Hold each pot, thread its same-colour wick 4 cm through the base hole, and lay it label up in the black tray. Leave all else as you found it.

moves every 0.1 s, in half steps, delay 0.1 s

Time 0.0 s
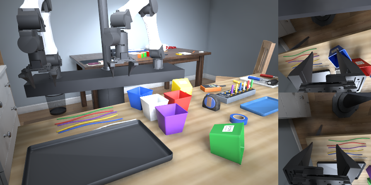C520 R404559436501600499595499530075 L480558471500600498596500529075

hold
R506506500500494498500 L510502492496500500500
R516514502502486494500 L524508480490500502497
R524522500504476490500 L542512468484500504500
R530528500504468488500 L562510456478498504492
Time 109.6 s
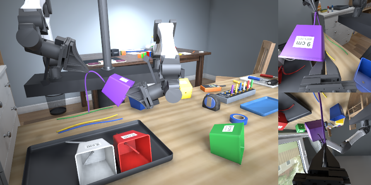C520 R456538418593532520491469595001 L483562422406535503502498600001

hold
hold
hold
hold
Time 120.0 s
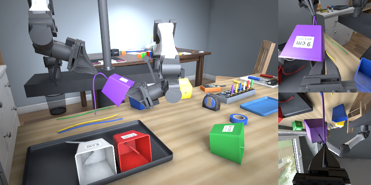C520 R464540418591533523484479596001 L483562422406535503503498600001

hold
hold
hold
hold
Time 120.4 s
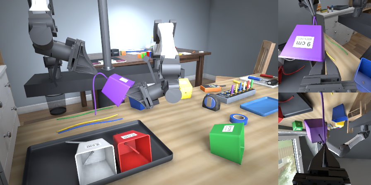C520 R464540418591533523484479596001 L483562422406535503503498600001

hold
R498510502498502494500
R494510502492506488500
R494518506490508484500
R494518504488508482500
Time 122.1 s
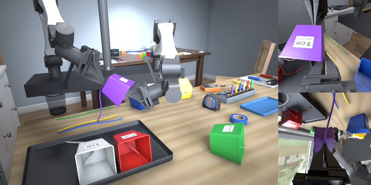C520 R470550416587547483518501598001 L483562422406535503503498600001

R508482494496506508500
R506482494496502502512
hold
hold
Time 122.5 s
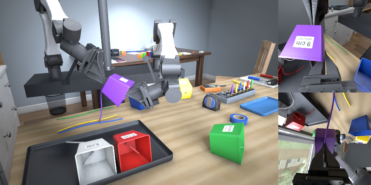C520 R472550416582553479523504597007 L483562422406535503503498600001

hold
R504480496496500500540
R500474498498500508540
R496468498498498518540
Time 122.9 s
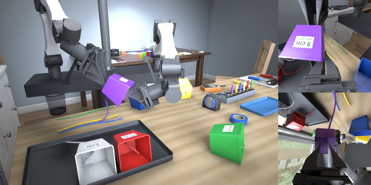C520 R472550416582553479523504597035 L483562422406535503503498600001

R496474500502496526500
R498484500506496530500
R504492500508496532500
R506500500508496534500
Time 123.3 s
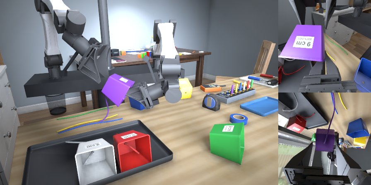C520 R470546416573566482521504598075 L483562422406535503503498600001

R506504504508494534500
R506504504508496530500
R508502502506496522500
R508502500502496516500
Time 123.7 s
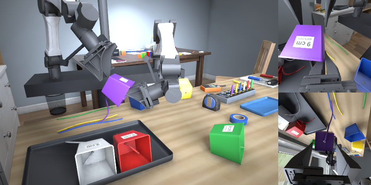C520 R472545416558580487517503598075 L483562422406535503503498600001

R504502500500498510500
R502504500
hold
hold
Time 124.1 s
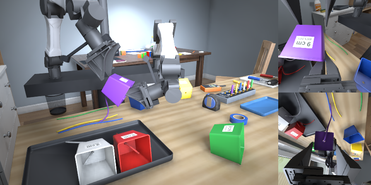C520 R472545417553584488516504599075 L483562422406535503503498600001

hold
R508508498500500506500
R516512496500502510500
R522516494
R524518494
R524516492500500502500
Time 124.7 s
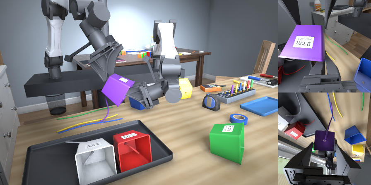C520 R475546416551585487517505598075 L483562422406535503503498600001

R524512490498502500500
R518510492498502500500
R510506494
R508504494500500500485
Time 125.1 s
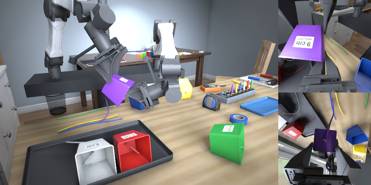C520 R478548415551585487517505598075 L483562422406535503503498600001

hold
hold
hold
R504504494
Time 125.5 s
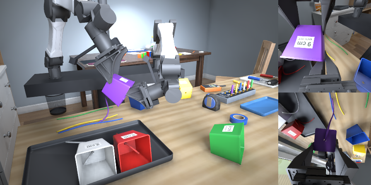C520 R479548415551585487516505599067 L483562422406535503502498600001

hold
R506504496498502500490
hold
hold
